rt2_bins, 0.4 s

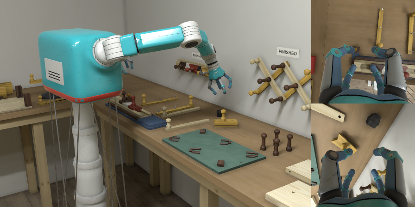R 620 -346 1020, 34 -15 -93, 78 -50 37, 66, tips 0 -40 123, 39 0 123, 0 39 123, -39 0 123. L 450 276 1065, 49 0 -87, 59 -74 33, 55, tips 0 35 124, 35 0 123, 0 -34 123, -34 0 123. Base. Camera -805 -1628 1519, 59 76 -29, 79 -62 -3

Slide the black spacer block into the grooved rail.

0 140 122 125 125 131 138 121 128 128 128 128 128 128 128 128 128 128 128 128 128 128 128 128 128 128 143 128 128 128 128 128 128 128 128 128 128 128 128 128 128 128
